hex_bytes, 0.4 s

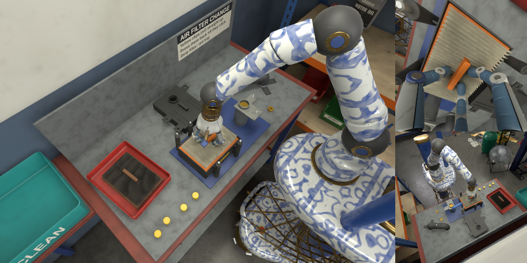R 47 785 471, -1 100 3, -74 -2 68, 35, tips 0 -31 145, 20 12 146, -19 12 146. Base. Camera 1725, 1 85 53, 100 -1 0

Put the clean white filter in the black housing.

800800800800800800B3B80087B8047EF7FA80F800800800800800800
